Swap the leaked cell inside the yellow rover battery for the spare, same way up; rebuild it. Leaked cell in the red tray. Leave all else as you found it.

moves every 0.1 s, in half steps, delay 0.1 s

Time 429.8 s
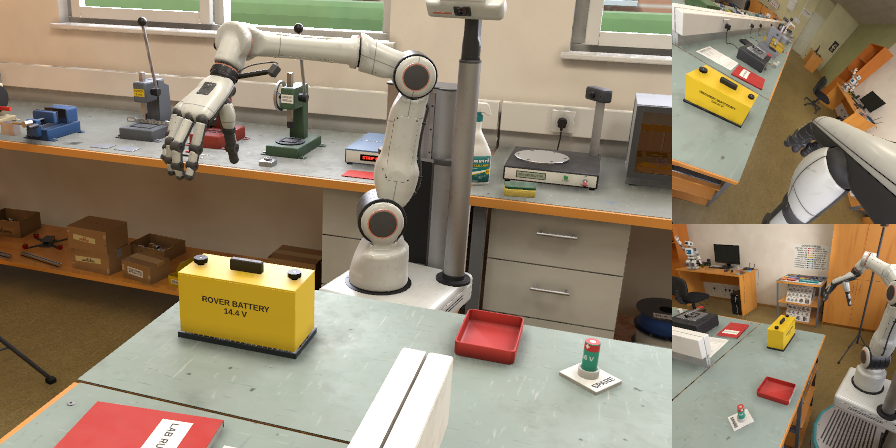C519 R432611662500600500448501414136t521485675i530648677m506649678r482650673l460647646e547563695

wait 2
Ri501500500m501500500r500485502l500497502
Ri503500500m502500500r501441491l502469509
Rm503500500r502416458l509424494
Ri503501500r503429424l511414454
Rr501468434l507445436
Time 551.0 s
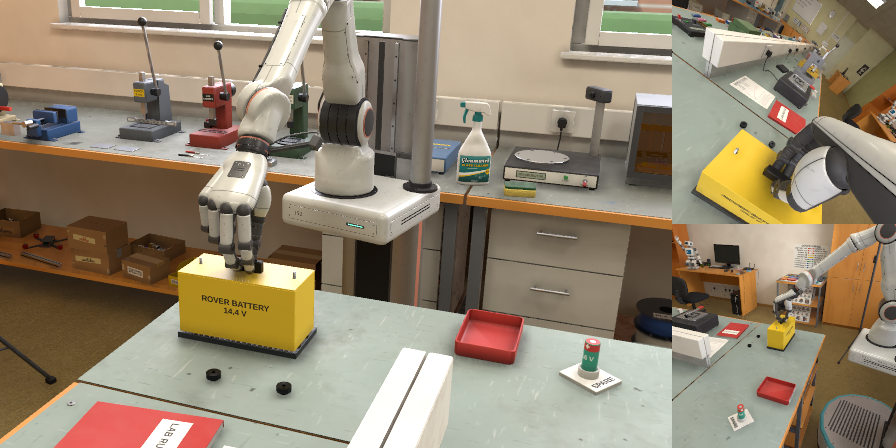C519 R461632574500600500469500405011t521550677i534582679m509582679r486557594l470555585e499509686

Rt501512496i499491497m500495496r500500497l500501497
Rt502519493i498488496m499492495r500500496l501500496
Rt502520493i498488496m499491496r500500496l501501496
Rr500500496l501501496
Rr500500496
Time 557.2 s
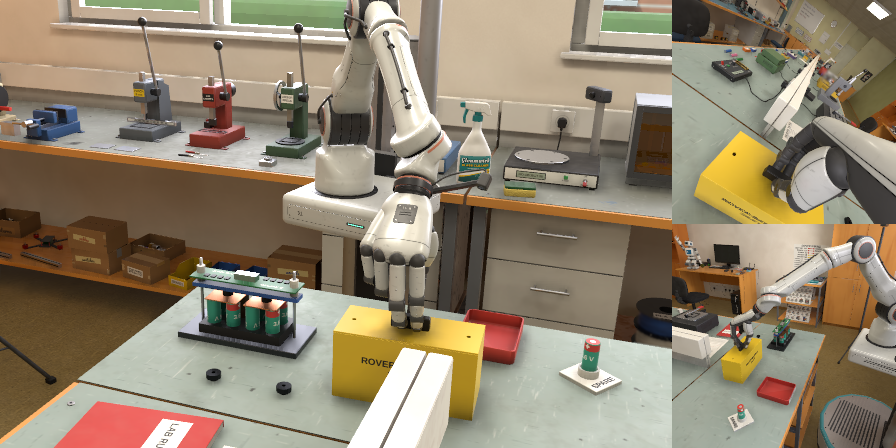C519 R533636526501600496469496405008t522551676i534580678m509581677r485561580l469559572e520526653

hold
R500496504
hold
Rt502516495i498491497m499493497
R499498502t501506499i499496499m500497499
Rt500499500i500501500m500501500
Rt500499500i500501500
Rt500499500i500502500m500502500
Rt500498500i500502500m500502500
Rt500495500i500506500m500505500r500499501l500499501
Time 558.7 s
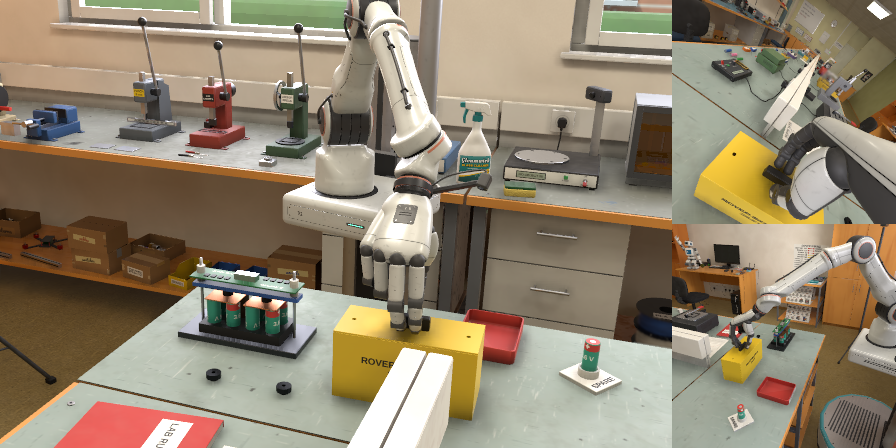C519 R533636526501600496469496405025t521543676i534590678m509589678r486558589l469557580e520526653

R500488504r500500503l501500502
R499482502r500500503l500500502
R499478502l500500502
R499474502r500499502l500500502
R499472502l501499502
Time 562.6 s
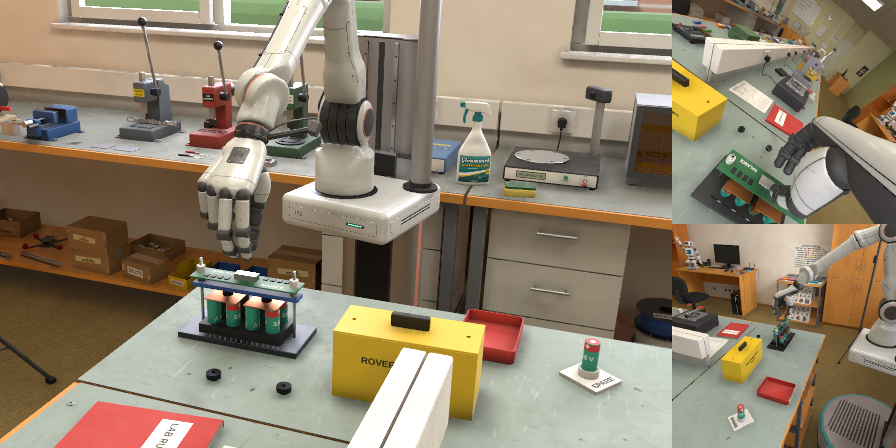C519 R461627574500600499469499405025t521543676i534590678m509589678r486557594l470555584e500508689

hold
hold
hold
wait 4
R502500501
hold
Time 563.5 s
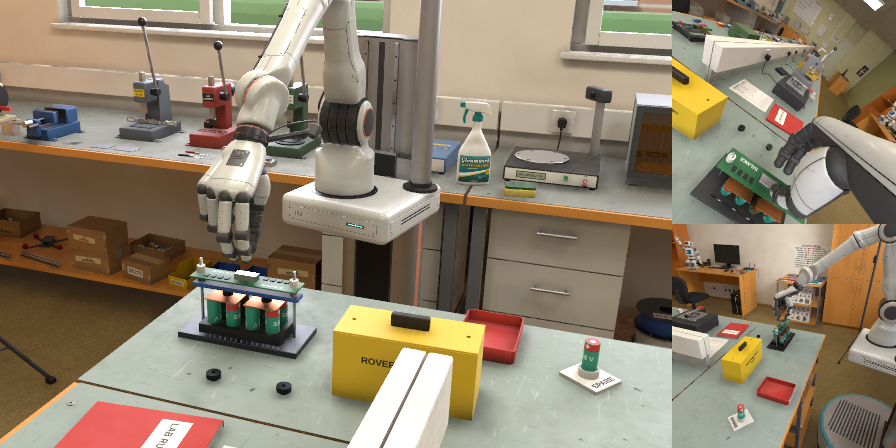C519 R461627574500600499469499405025t521543676i534590678m509589678r486557594l470555584e500508689

hold
hold
R501516503500502500500
R503532502
R503536502502502501500
R500526500
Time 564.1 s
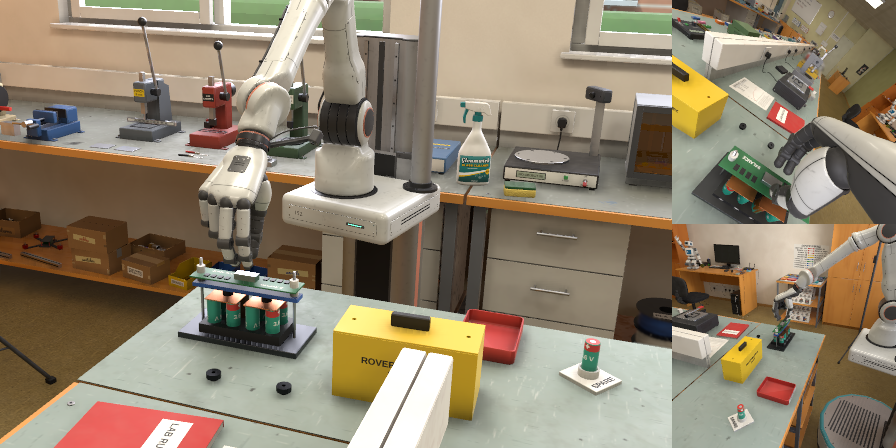C519 R462632574500600500468500405025t521543676i534590678m509589678r486557594l470555584e499509686

R499518502
R499512502
R501506503
hold
hold
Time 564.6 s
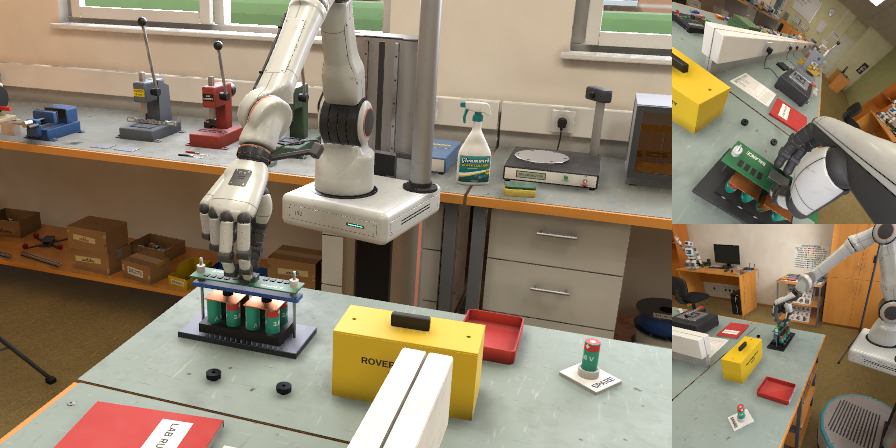C519 R462636574500600500468500405025t521543676i534590678m509589678r486557594l470555584e498510684

hold
R499500502
R499502502
R499504502
R500506504
R500506504
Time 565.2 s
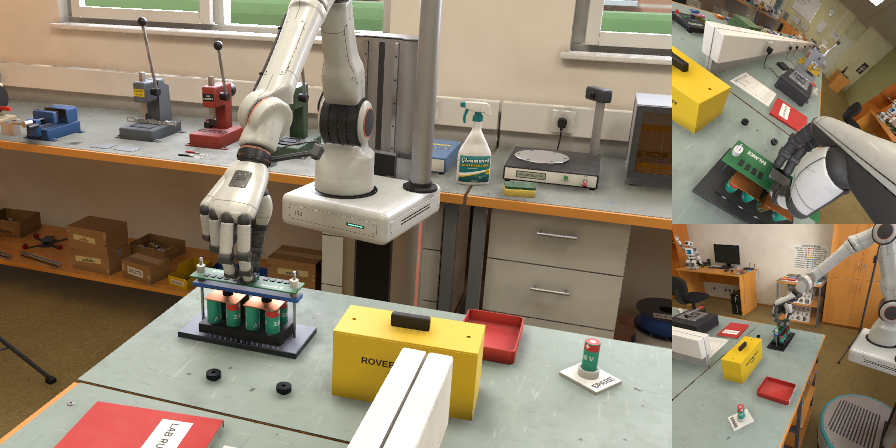C519 R462637574500600500468500405025t521543676i534590678m509589678r486557594l470555584e498510683

R499504502
R501498503i500499500
hold
hold
hold
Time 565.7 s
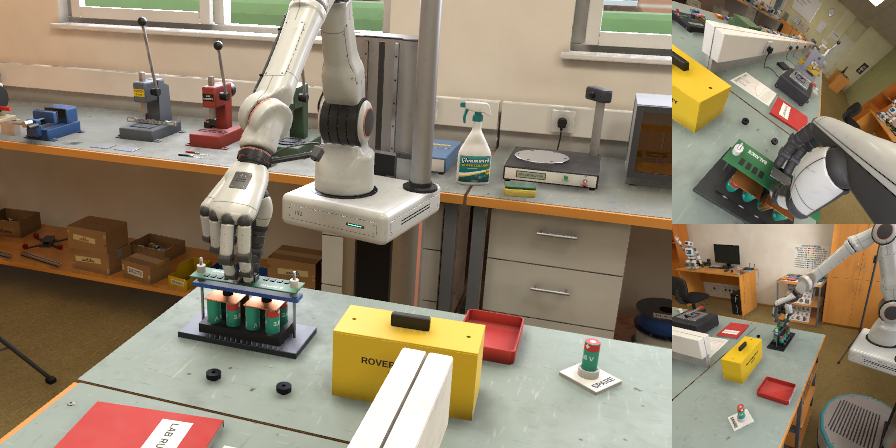C519 R462638574500600500468500405025t521543676i534589678m509589678r486557594l470555584e498510683

Ri500500501
hold
R499498502
hold
Rt500503500i500495500m500497500
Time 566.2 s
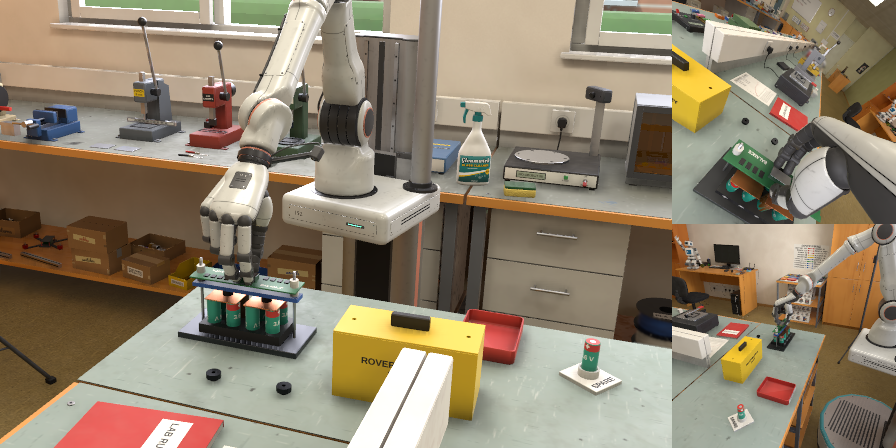C519 R462637574500600500468500405025t521543676i534589679m509589678r486557594l470555584e498510683

Rt500505500i500493499m500496500
Ri500493499m500496500
Rt500499500i500498499m500496500
Rt500502499m499500500
Rt501508498i499496499m500498499r500500498l500500499
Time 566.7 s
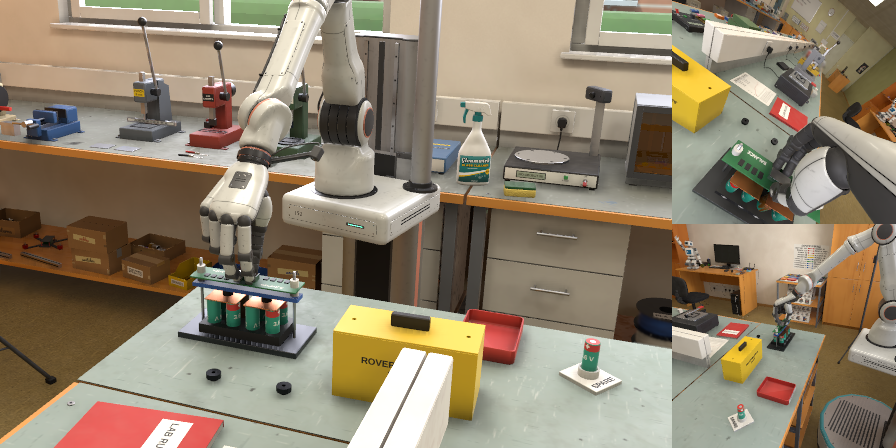C519 R462637574500600500468500405018t521545677i534585678m509585678r486557594l470555584e498510683

Rt501512497i499493498m500496498r500500496l501500496
Rt501514497i498492498m500495498r500500496l501501496
Rt501511497r500500496l501501496
Rt501511497i498492498m499495498r500500496l501501496
Rm500494498r500501496
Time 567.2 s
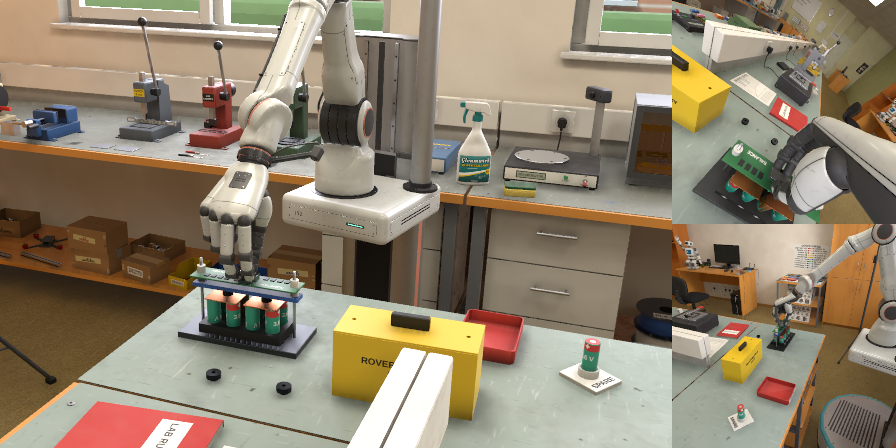C519 R462637574500600500468500405013t521550676i533584678m509585677r486557589l470556580e498510683

Rr500501496l500501497
Rr500501496l500501497
hold
Rr500501496l500501497
hold
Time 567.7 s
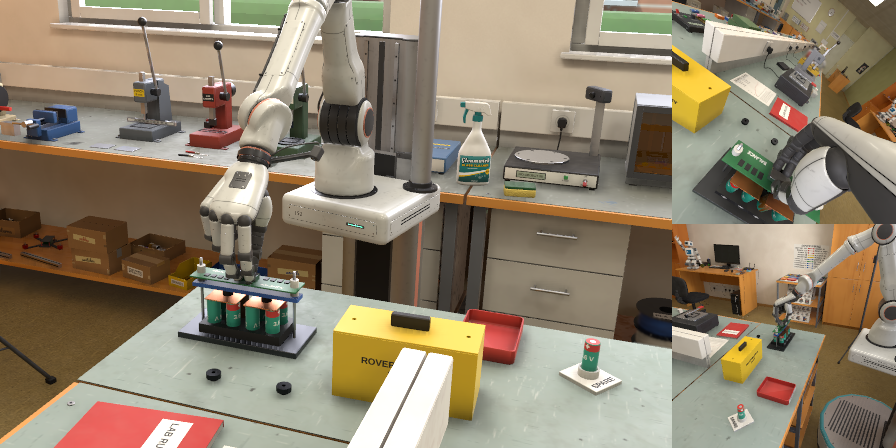C519 R462637574500600500468500405013t521549676i533584678m509584678r486558583l470558575e498510683

R499498502
R498498499r499502499l500501499
R498494499
R500488500
R499484502497500501500t501512497m499495498r500502499
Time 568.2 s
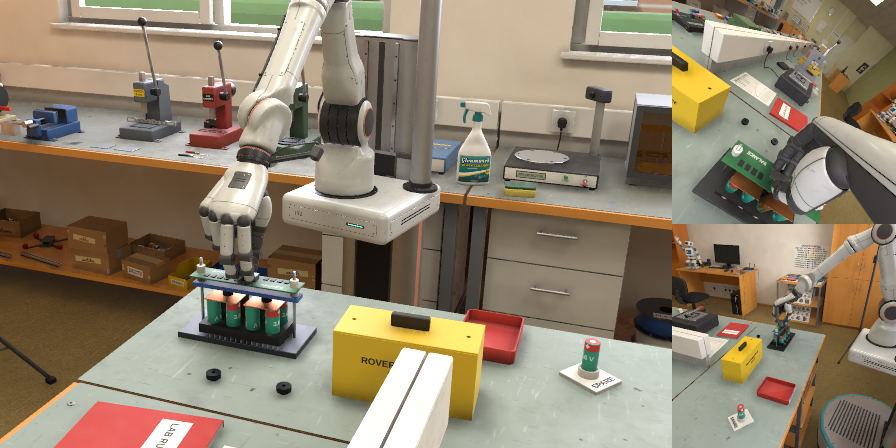C519 R462637574500600501468500405013t521549676i533583678m509584677r486560580l469559573e498510683

R499486502
R499488502
R499486502
R499486502
R499486502
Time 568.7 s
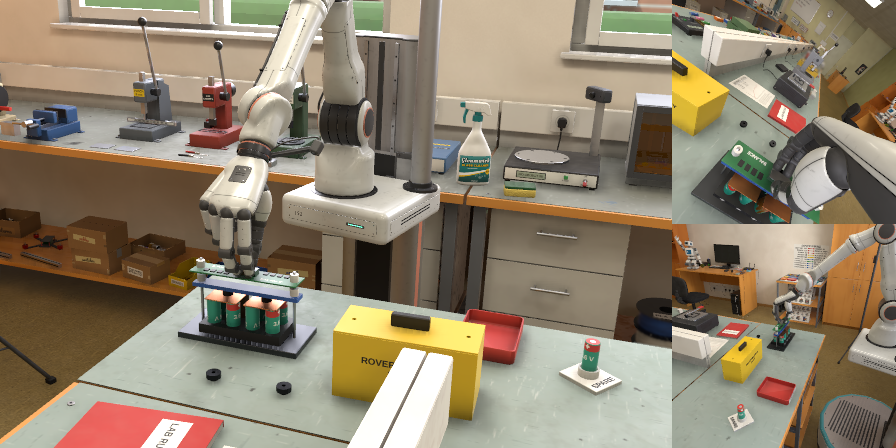C519 R462634574500600499468499405013t521549676i533583678m509584677r486561580l469560572e499509685

R499486502
R499486502
R499488502
R499488502
hold
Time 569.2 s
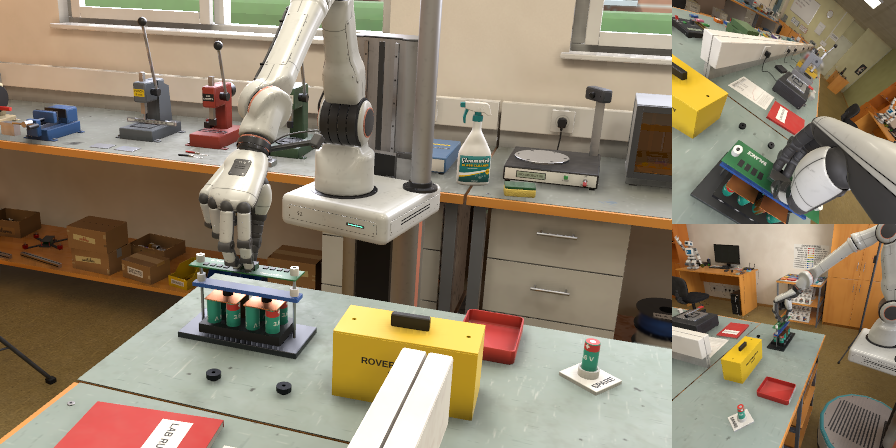C519 R462631574500600499468499405013t521549677i533583678m508584677r486561580l469560572e499509687

hold
hold
R501494503
R501492503
R499488502
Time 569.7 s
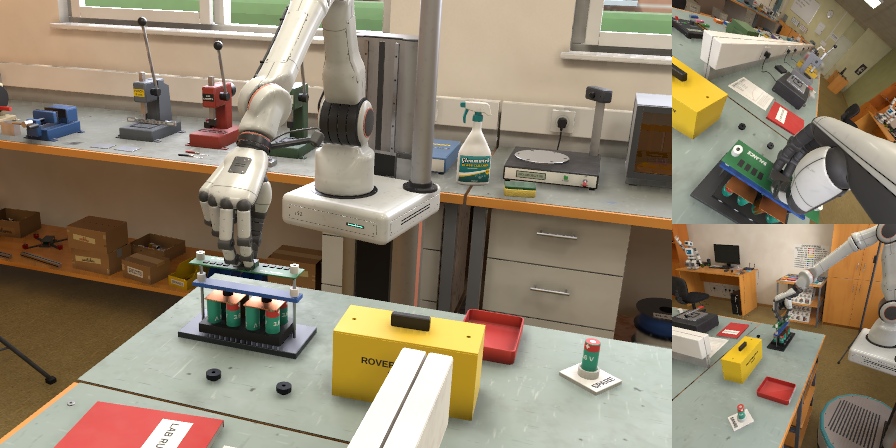C519 R462630574500600499468499405013t521549677i533583678m508584677r486561580l469560572e499508687

R499486502
R501484503
R501482503
R501478503
R503474502
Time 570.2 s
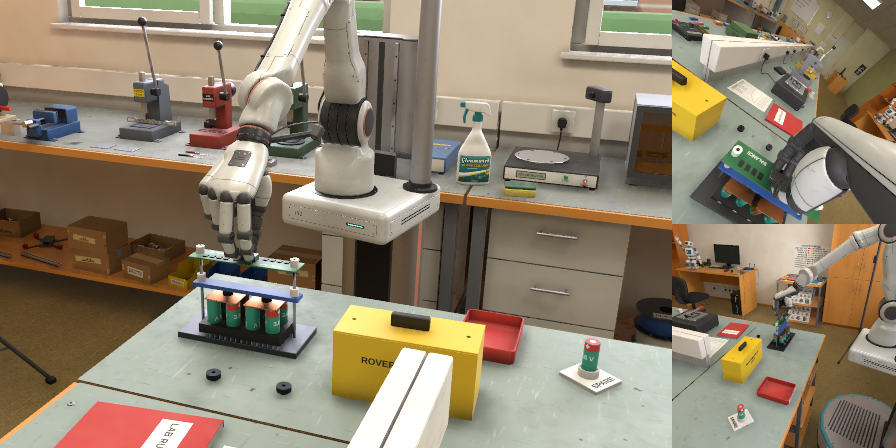C519 R462626573499600499468499405013t521549676i533583678m508584677r486561580l469560572e500508690

R515474506
R528474512
R551482521
R572492527501500498500
R587498530
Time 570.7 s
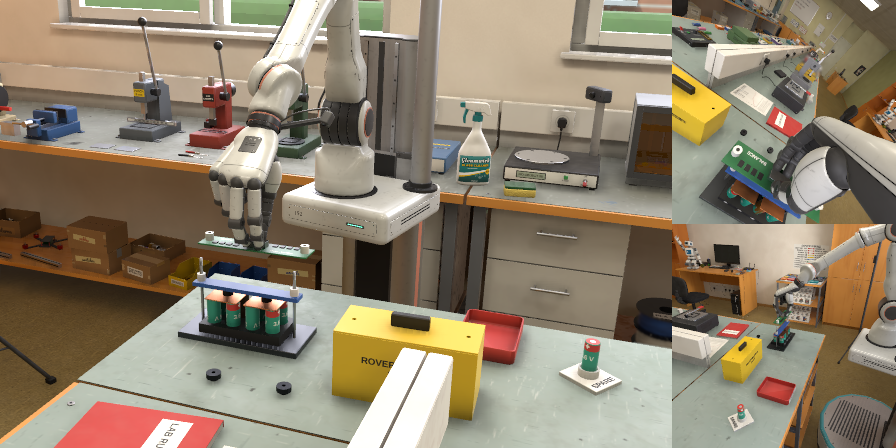C519 R470621576499600499468499405013t521549676i533583678m508584677r486561580l469560572e504506697

R590498533
R592498534
R590500533501498498500
R588508531
R584520531
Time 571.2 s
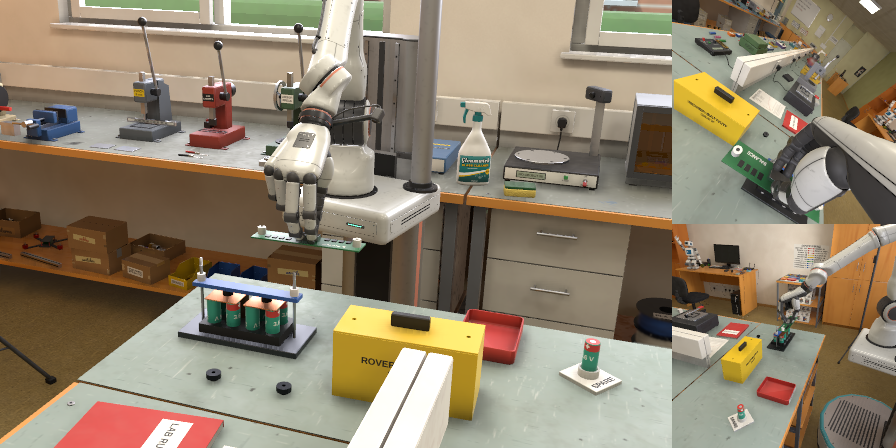C519 R494621585499600499468498405013t521549676i533583678m508584677r486561580l469560572e508505709

R572544527
R559566521
R542578516
R530580513
R522578511
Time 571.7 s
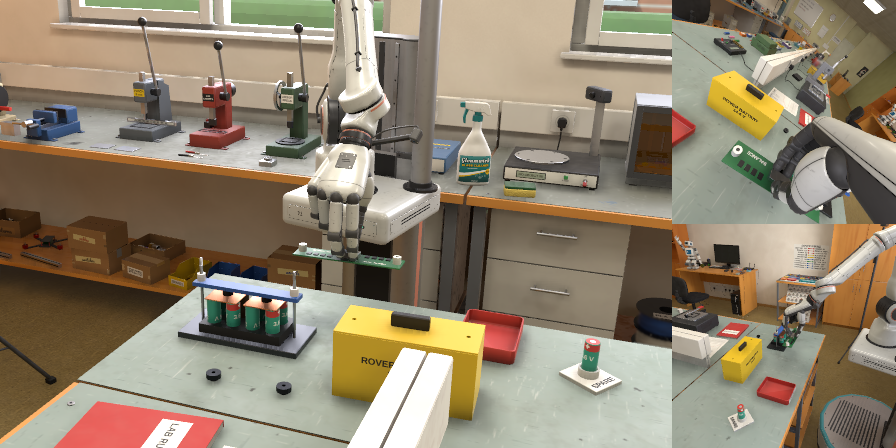C519 R511636590499600499468499405013t521549676i533583678m508584677r486561580l469560572e509505701

R519576511501500498500
R514568508
R508562507
R502554504
R499544502t501513496i500493498m500496499
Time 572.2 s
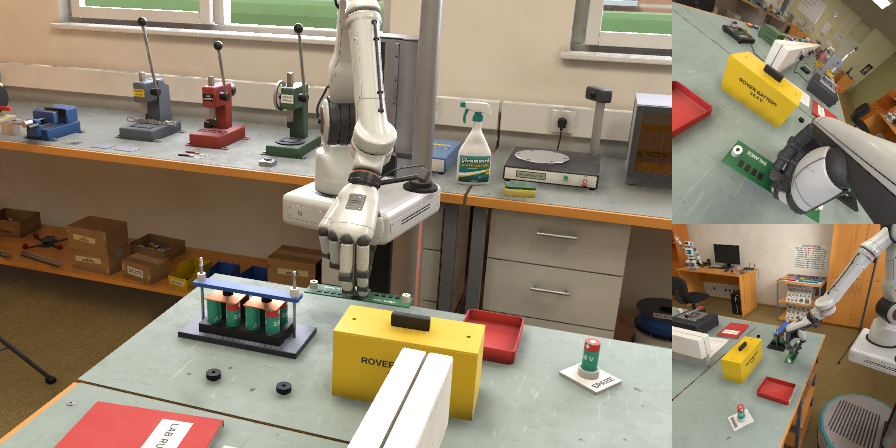C519 R515655592499600500468500405013t521549676i533583678m508584677r486561580l469560572e512509685

R499532502
R499520502
R499514502
R497510501
R497504501
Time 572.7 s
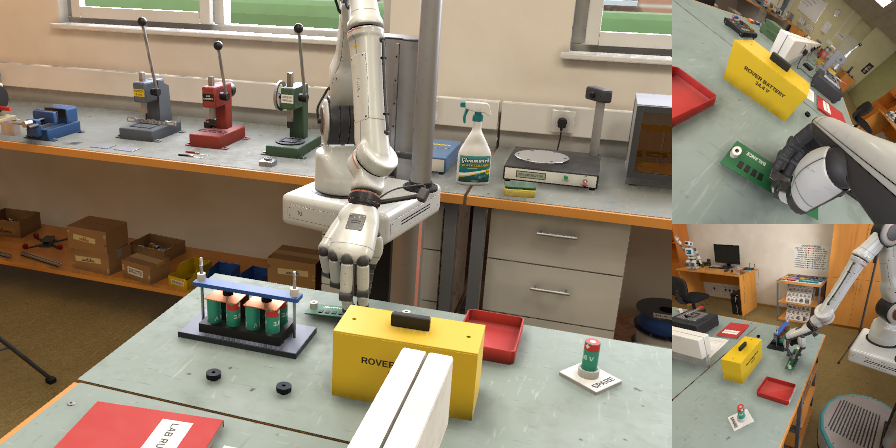C519 R515663592500600500468500405013t521549676i534583678m509584678r486561580l469560572e513511678

hold
hold
R499500502
R499502502
R499504502
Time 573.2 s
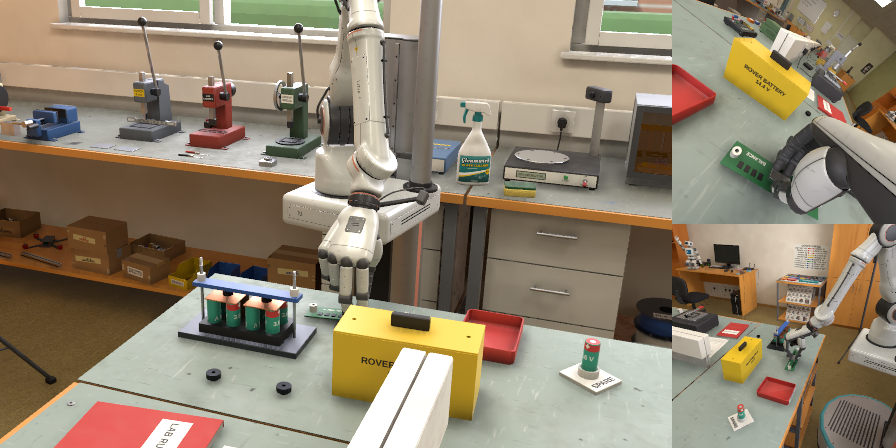C519 R515664591500600499468499405013t521549676i534583678m509584678r486561580l469560572e513511678

R499506502
R499506502
R499506502
R499506502t503512496m500495497
R498506503
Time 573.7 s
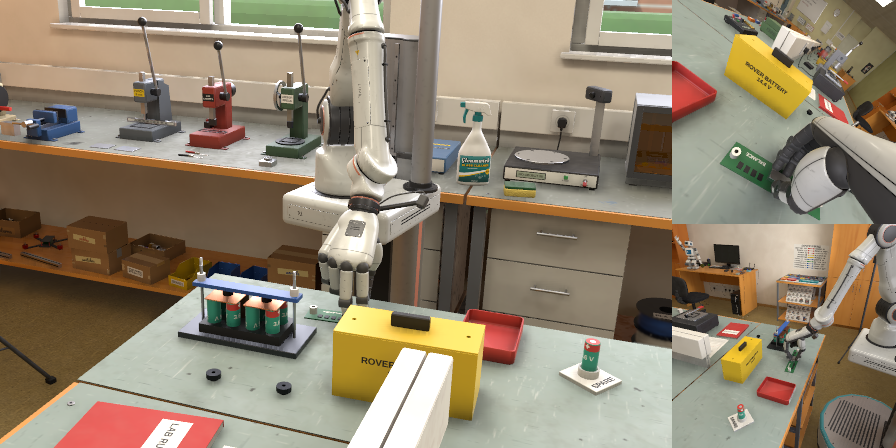C519 R515666591500600499468499405013t521549676i534582678m509584678r486561580l469560572e513512676

R499498502
hold
R499498502
hold
hold
hold
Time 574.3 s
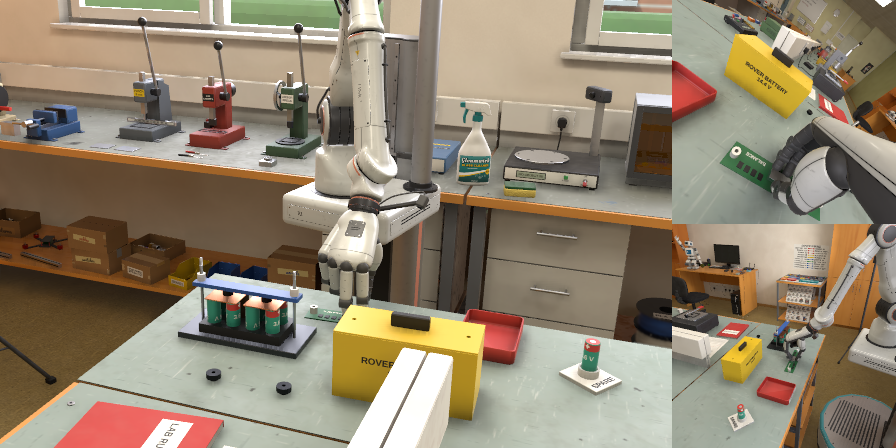C519 R515666591500600499468499405016t521547676i535584679m509585678r486561580l469560572e513512676

Rt501507498i499497499m500497499
Rt500501500i500499500m500499500
Rt500499500i500501500m500501500
Rt500499500i500502500m500502500
Rt500498500i500502500m500503500
Rt500498500i500503500m500503500
Rt500496500i500503500
Rt500498500i500505500r500499502l500499502
Rm500501500r500499505l501497507
Ri499502499r500498505l501498505
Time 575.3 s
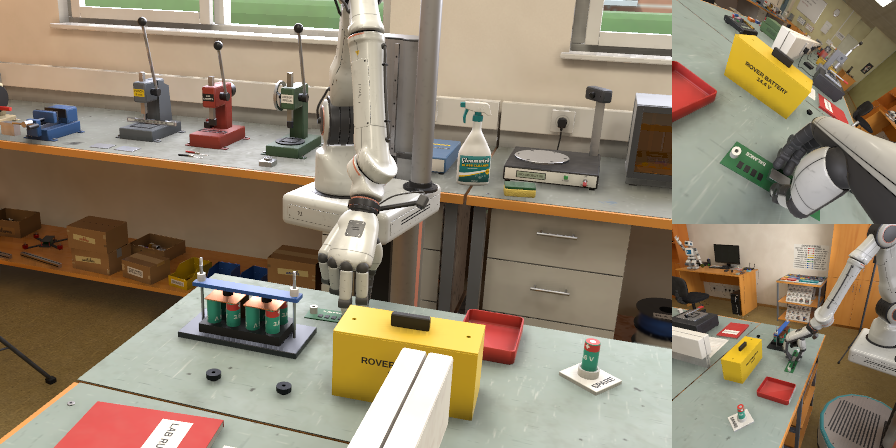C519 R515666591500600499468499405024t521544676i534589679m509588678r486560581l469559573e513512676

R499496502r500497509l501498507
R499494502r500499505l501499506
R499488502t500499500r499501505l501499506
R499482502r500500503l500500503
R499476502l500500501
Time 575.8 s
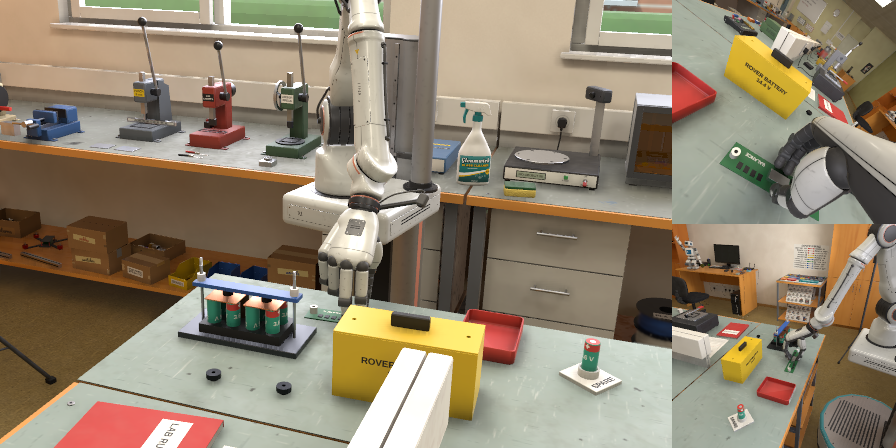C519 R515664591500600499468499405025t521543676i534590678m509589678r486559591l470556584e513511678

R499474502r500499502
R499476502r500499502
hold
R499496502
hold
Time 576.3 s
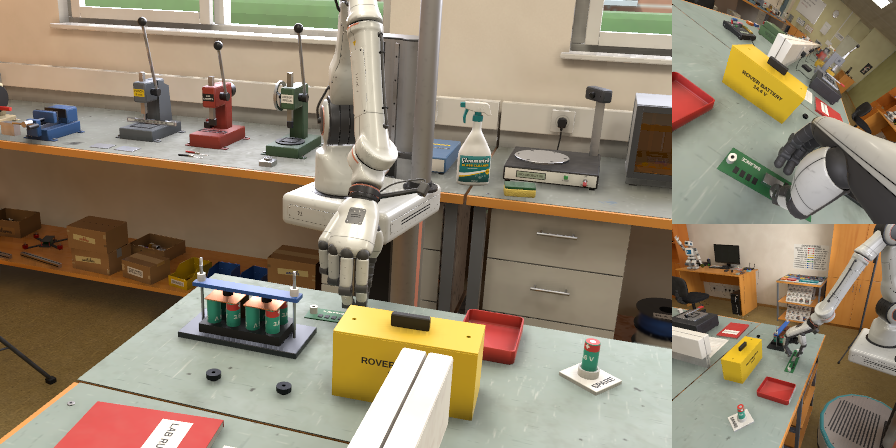C519 R515659591500600499468499405025t521543676i534590678m509589678r486557594l469556584e512509683

hold
R497478501t501494500i500506500m500506500
R496458500m500507500
R491442499
R486436496t500498500
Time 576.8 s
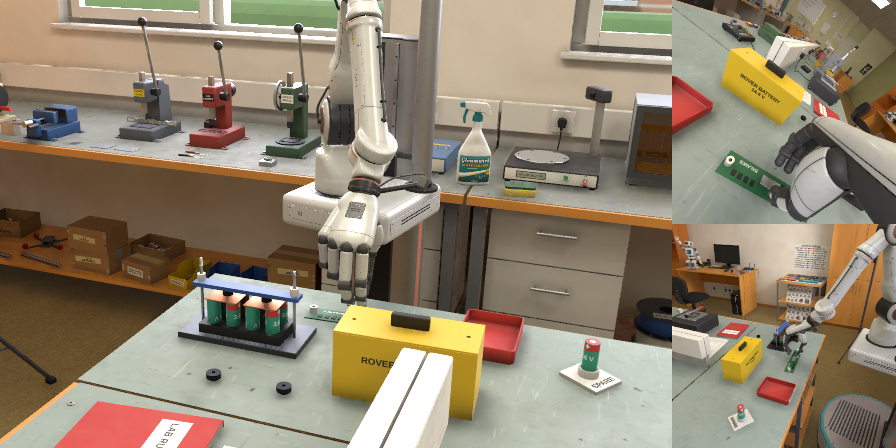C519 R514653591500600499468499405036t522538676i534595678m509595678r486557594l469556584e511507690

R481430493501500498500
R478430494
R476428493
R465430488
R441434481
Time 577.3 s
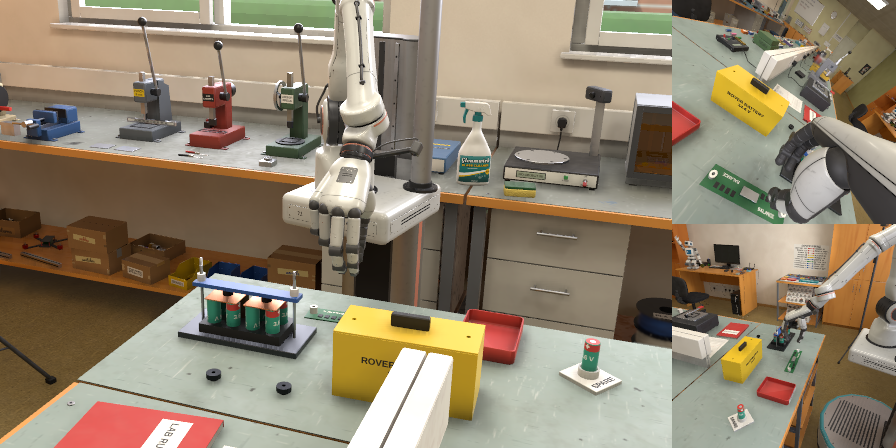C519 R509634589500600499468500405038t522537676i534596678m509596678r486557594l469556584e508505704

R418448474
R400472469
R392490466
R389498467499500502500
R399498470
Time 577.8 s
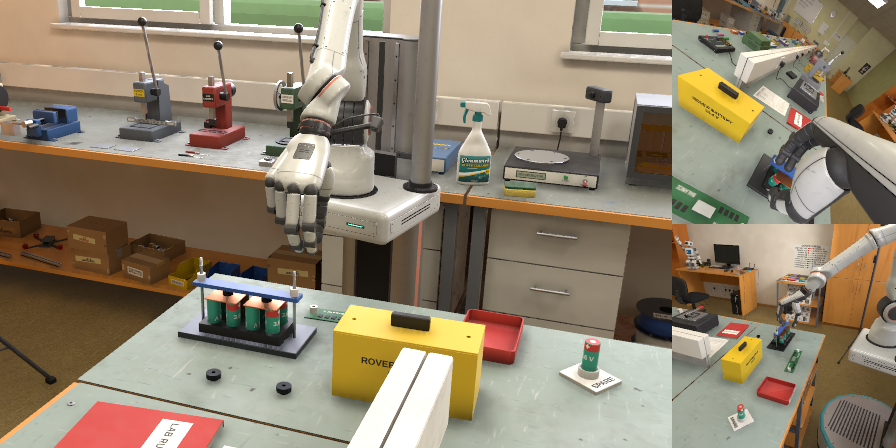C519 R485625581502600501468501405038t522537676i534596678m509596678r486557594l469556584e506506699

R410498475
R424498478
R440498483
R456502488
R473508495
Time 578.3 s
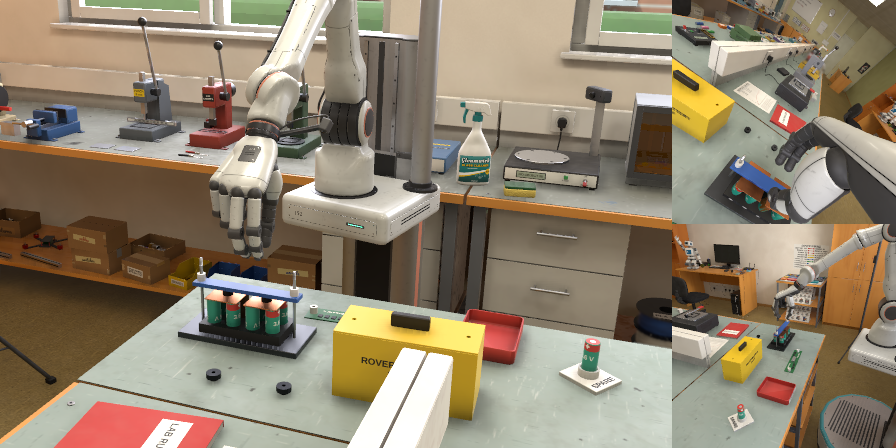C519 R464625575502600500468501405038t522537676i534596678m509596678r486557594l469556584e500508690

R488510500
R496508502
R499506502499500502500
hold
hold
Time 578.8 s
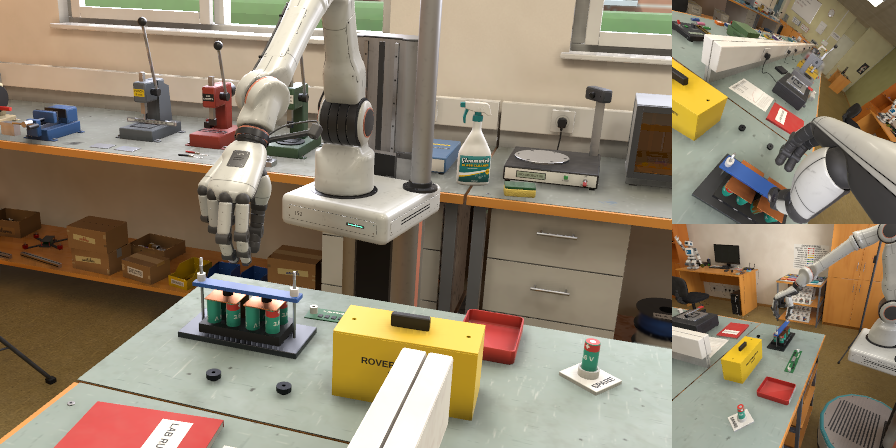C519 R461628574501600500468500405038t522537676i534596678m509596678r486557594l469556584e500508688

hold
hold
hold
R500516504
R500534504
R500550504
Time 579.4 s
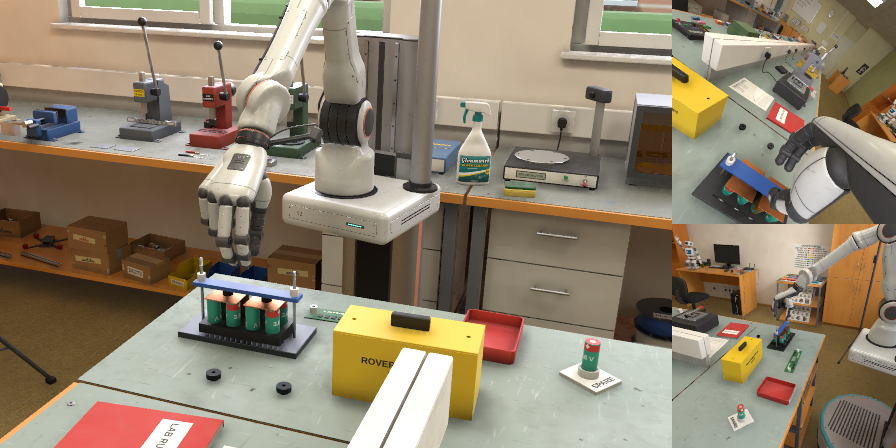C519 R462631574501600500468500405038t522537676i534596678m509596678r486557594l469556584e499509686

R501552503499500502500
R501546503
R501538503
R498526503
R498518503500500500500
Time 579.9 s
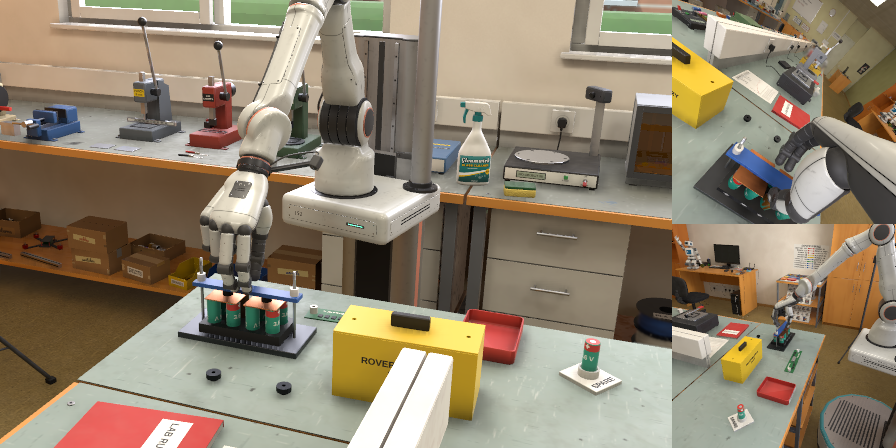C519 R462643574500600500469500405038t522537676i534596678m509596678r486557594l469556584e496511680

R499508502
R501506503
hold
hold
hold
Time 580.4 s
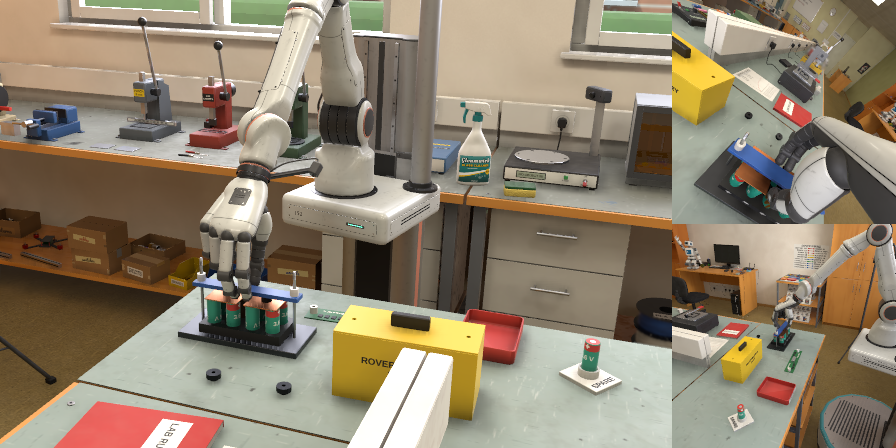C519 R462645574500600500469500405038t522537676i534596678m509596678r486557594l469556584e496511679

Rt500505500i500497500m500495500
hold
Ri500497500m500495500
Rt500504500i500497500m500495500
Ri500497500m499500500
Rt500503500i500497500
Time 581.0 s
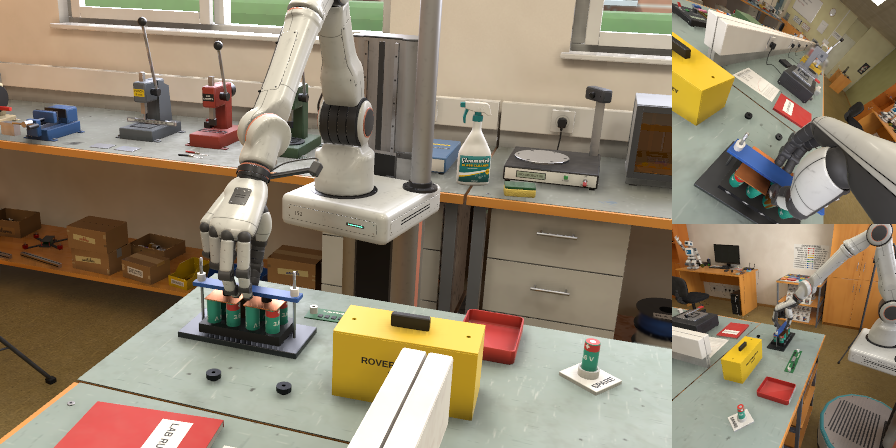C519 R461645574500600500469500405027t522543676i534591678m509591678r486557594l469556584e496511679

Rt500504500i500500501
Rt500503499i500499500m500496499
Rt500509497i499495498m500493498r500501496l501500497
Rt501515495i499491497m500490497r500500496l501501496
Rt501516495r500500496
Ri499492498m500491497r500500496l501501496
Rr500500496
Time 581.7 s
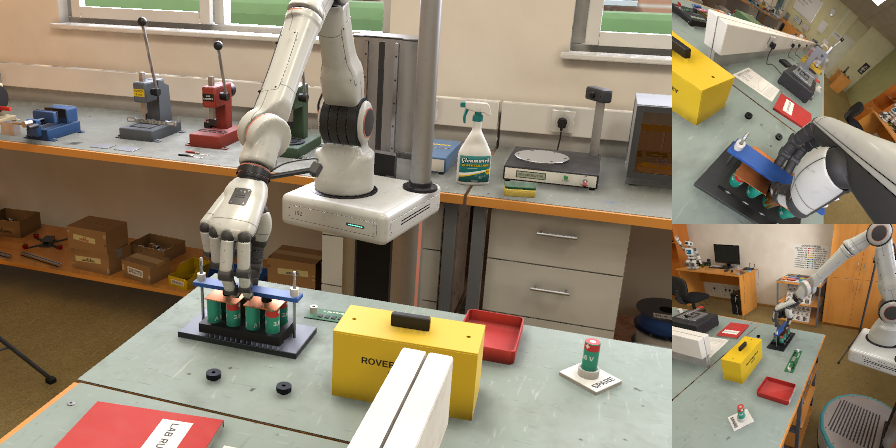C519 R461645574500600500469500405023t522546676i534590678m509590678r486557589l470557580e496512679

Rr500501496l501501497
Rr500501496l500501497
hold
Rr499501496l500501497
hold
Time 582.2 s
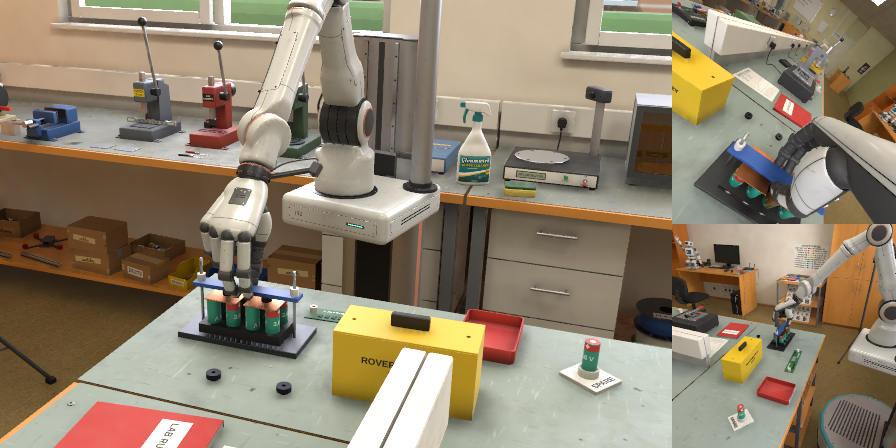C519 R461645574500600500469500405023t522546676i534590678m509590678r486558584l470558575e496511679

Rr499501497l500501497
R501496503
R501490503r500502498
R501486503
R499486502
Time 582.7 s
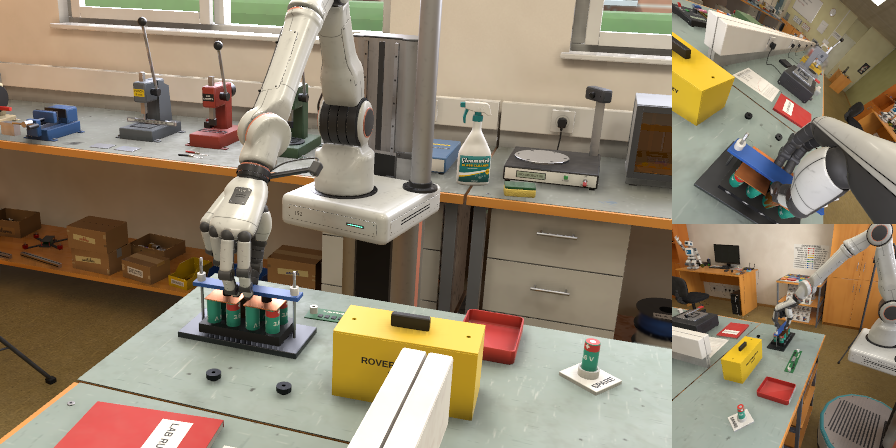C519 R462644574500600500469500405023t522546676i534590678m509590678r486560580l469559572e496511680

R499488502
R499486502
R501484503
R501486503
R501486503
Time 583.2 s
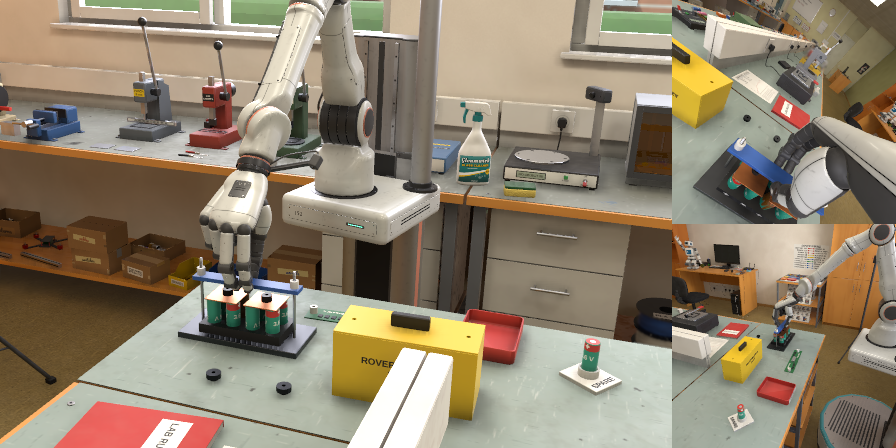C519 R462641574500600500469500405023t522546676i534590678m509590678r486560579l469559572e497510682

R499486502
R499486502
R501488503
R501488503
R501486503
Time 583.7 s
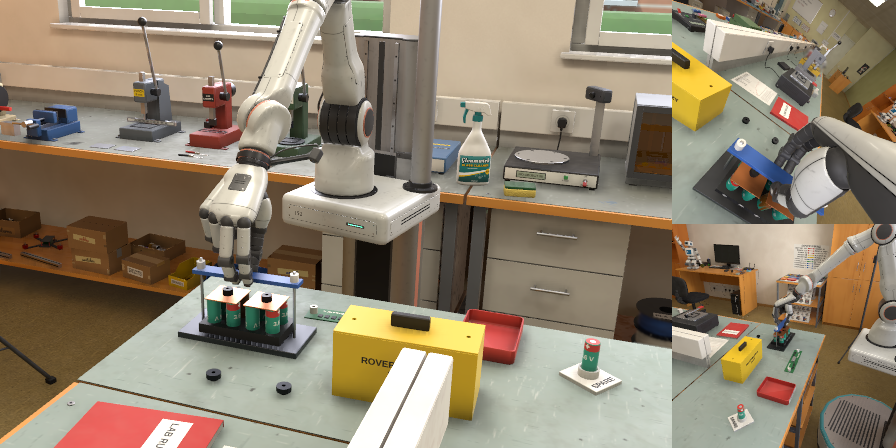C519 R462638574500600500469500405023t522546676i534590678m509590678r486560579l469559572e498510683

R499486502t502515496m499490496r499501500
R499486502
R501486503
R501486503
R501488503
